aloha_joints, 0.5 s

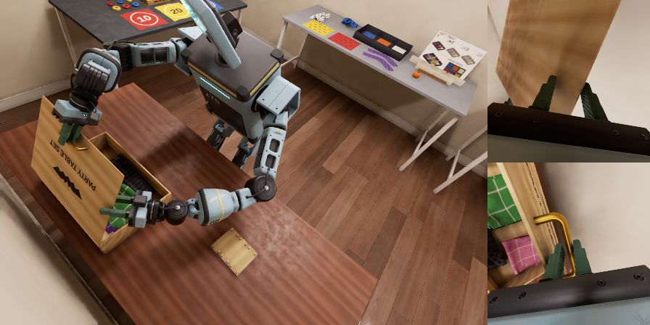R joints 125 12 -74 63 60 -86 -42, 717 -85 342, 60 -1 -80, 80 0 60, 16. L joints 86 32 -59 71 -19 18 -111, 740 116 237, 66 -74 10, 72 67 21, 41. Torso joints 404. Base. Camera 868 588 1005, -57 -29 -76, -63 75 19
[1.495, 0.558, -1.028, 1.238, -0.335, 0.306, -1.933, 0.38, 2.176, 0.210, -1.289, 1.103, 1.053, -1.499, -0.728, 0.15, 0.404, 0.000, 0.000, 0.000]

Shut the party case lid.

[1.485, 0.575, -1.019, 1.249, -0.334, 0.315, -1.933, 0.37, 2.175, 0.209, -1.290, 1.101, 1.052, -1.498, -0.728, 0.15, 0.404, 0.000, 0.000, 0.000]
